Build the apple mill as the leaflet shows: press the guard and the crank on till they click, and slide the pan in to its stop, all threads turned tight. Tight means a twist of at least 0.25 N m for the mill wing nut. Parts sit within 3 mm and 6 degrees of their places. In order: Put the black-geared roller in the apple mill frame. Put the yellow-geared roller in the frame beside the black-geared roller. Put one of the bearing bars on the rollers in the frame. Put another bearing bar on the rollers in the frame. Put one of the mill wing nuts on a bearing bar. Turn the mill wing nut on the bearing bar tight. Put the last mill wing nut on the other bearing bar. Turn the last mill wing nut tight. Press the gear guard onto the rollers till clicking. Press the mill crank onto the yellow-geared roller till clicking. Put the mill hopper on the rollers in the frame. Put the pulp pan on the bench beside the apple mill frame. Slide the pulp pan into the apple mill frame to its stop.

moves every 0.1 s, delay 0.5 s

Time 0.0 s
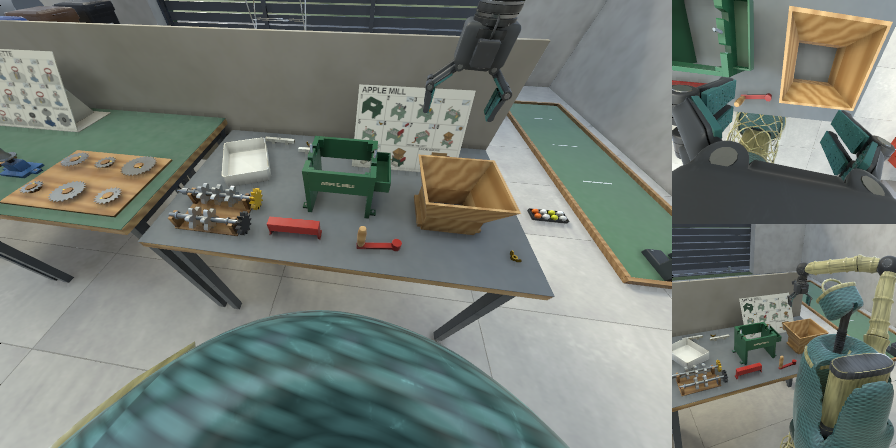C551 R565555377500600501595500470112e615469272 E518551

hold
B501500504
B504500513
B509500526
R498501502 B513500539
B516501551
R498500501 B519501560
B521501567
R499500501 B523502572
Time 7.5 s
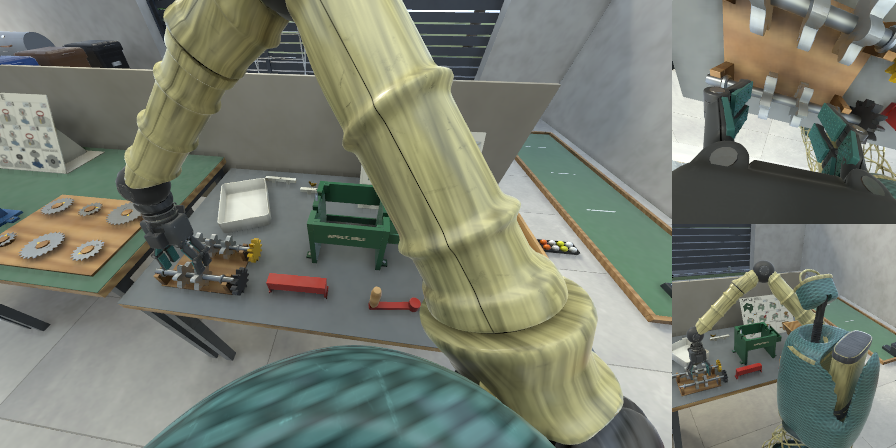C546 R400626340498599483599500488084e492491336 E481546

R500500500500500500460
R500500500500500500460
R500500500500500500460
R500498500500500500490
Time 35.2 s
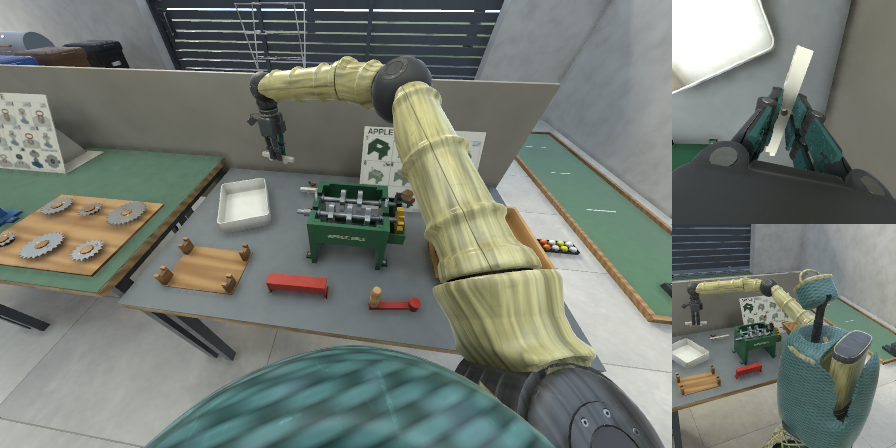C546 R443608456500600501540499592015e535532379 E481546

R523482459499520499500e531472481
R523482459499520500500e530472480
R523483459499519500500e529473478
R523483459499519500500e527474476
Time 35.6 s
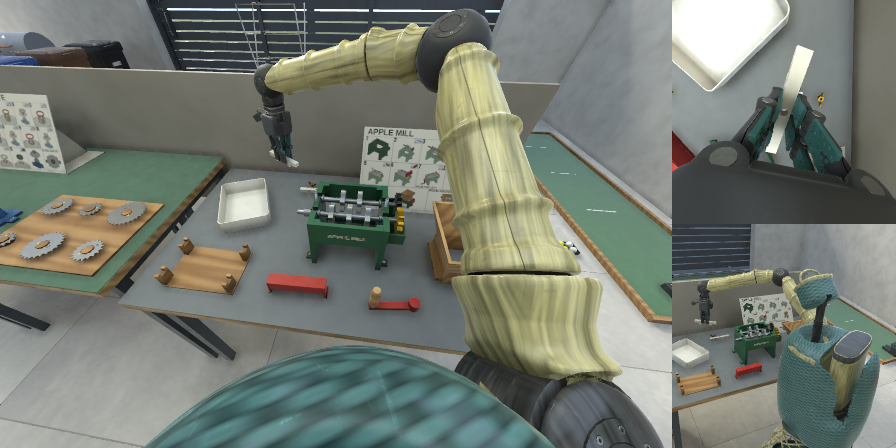C546 R453600438500600501565499576015e552517374 E481546

R523483459499520499500e526476475
R522482458499520499500e526476474
R523482459499519500500e525477473
R522483460499519500500e524478472
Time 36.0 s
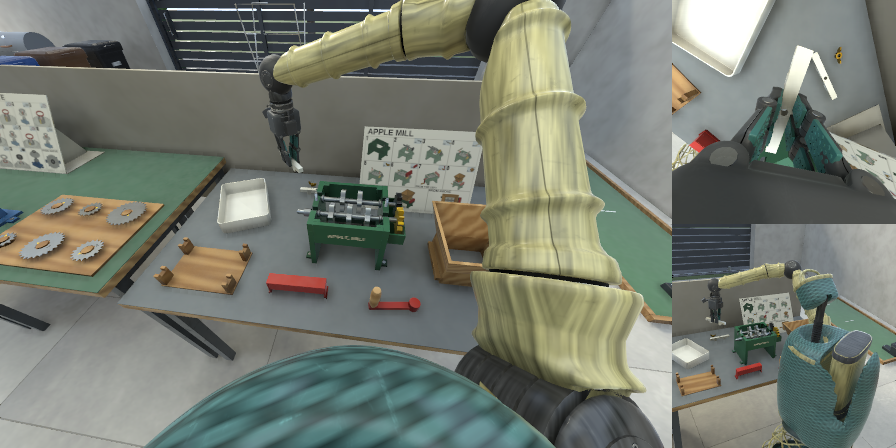C546 R463592420500600501584500554015e566504365 E481546

R521484462499518500500e522480473
R518487467499516499500e519483476
R514495473499514499500
R511505480499512500500
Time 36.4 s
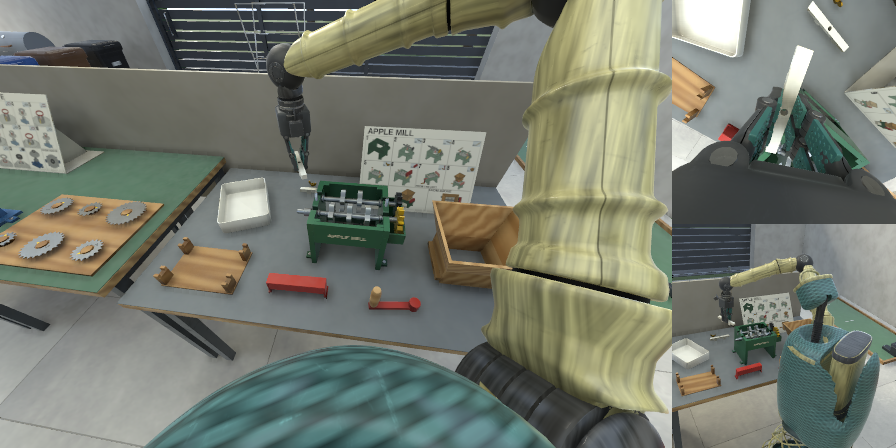C546 R473585402500600501596500527015e578492354 E481546

R506513490499508500500
R502517497499504500500
R499518500e496504506
R499516500500501500500e497505506
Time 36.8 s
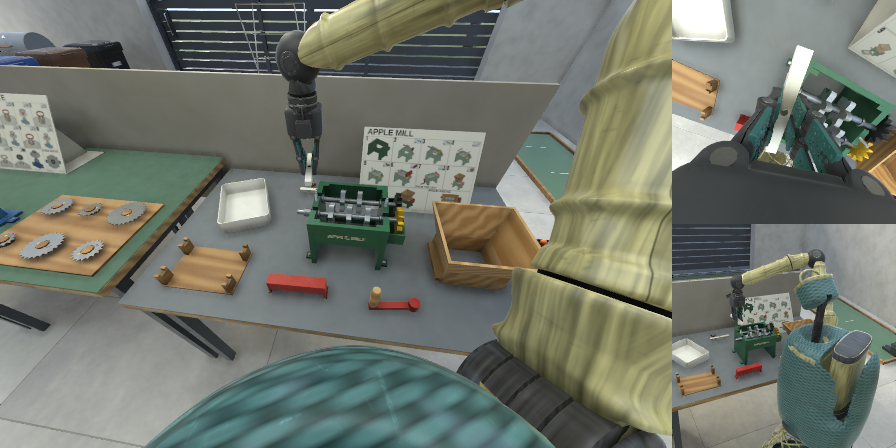C546 R483578387500600501600500501015e588484342 E481546

R500513499e498504505
R500510499e498502504
R500506500e499501502
Re500501500
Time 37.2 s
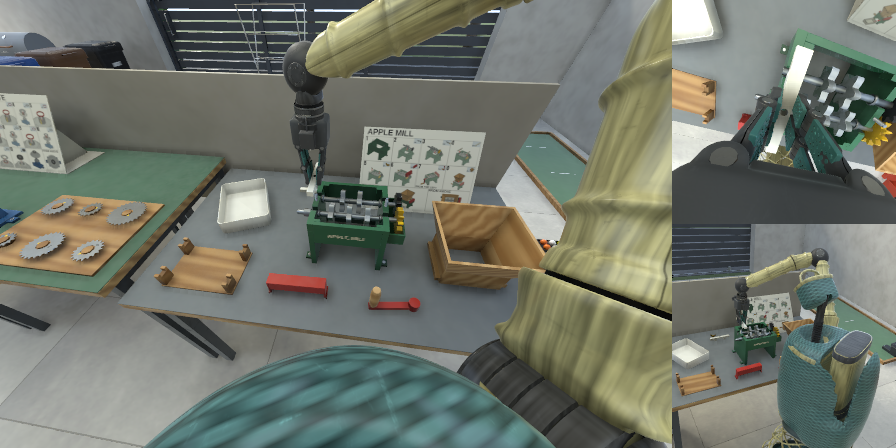C546 R486583381500600500599500488015e589482340 E481546

hold
hold
hold
hold
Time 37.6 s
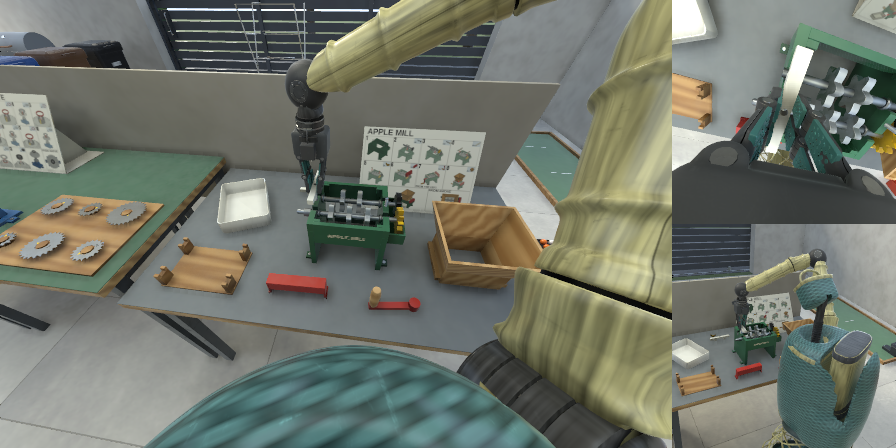C546 R486589381500600500599500487015e588483342 E481546

R499503499
R499506499501500500500
R499506499
R499505499
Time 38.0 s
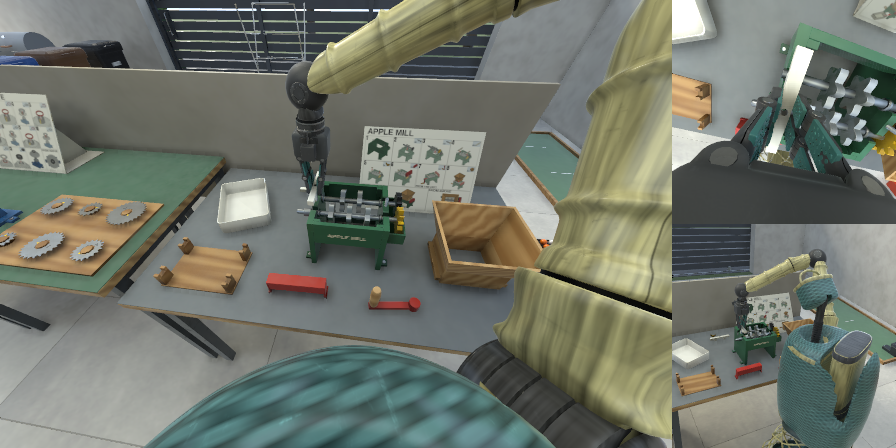C546 R486590381500600500599500487015e588483342 E481546

R500507499
R500508500
R500509500e498504506
R500511499e498505506
R500512500
